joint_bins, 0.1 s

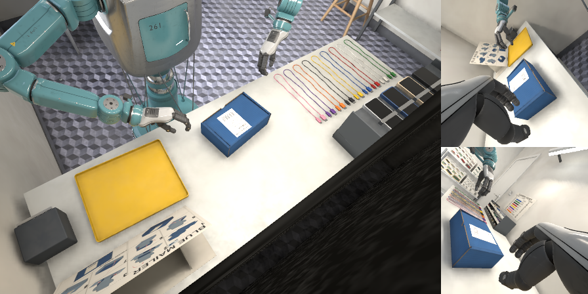R joints 86 71 -104 118 165 -2 -93, 481 -171 149, 31 43 -85, 51 68 53, 40, tips 15 20 124, 21 74 125, 4 74 125. L joints 56 67 -45 119 89 -62 -35, 462 241 182, 20 3 -98, -28 96 -3, 40, tips 15 -19 124, 21 -74 125, 4 -74 125. Torso joints 266. Base. Camera 928 -397 890, -36 34 -87, 61 79 6

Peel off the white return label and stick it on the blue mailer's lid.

done
